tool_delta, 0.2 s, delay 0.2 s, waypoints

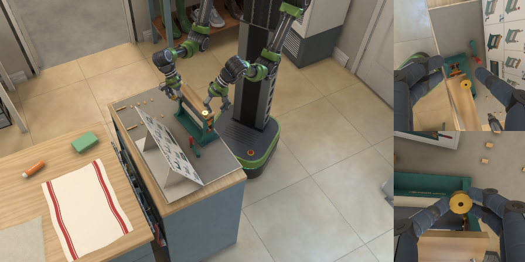R -148 1491 1387, -4 100 3, -71 -5 70, 20, tips 0 -19 145, 12 18 147, -12 17 146. L 61 1358 1184, -5 99 -13, -97 -8 -23, 40, tips 0 29 145, 12 -28 147, -12 -28 147. Base. Camera 2571, -2 79 62, 100 2 0

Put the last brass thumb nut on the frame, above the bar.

R403514440500496562486t500514494i500487495m500489496 L500500500501500500500t500500500i500500500m500501500 B500500499
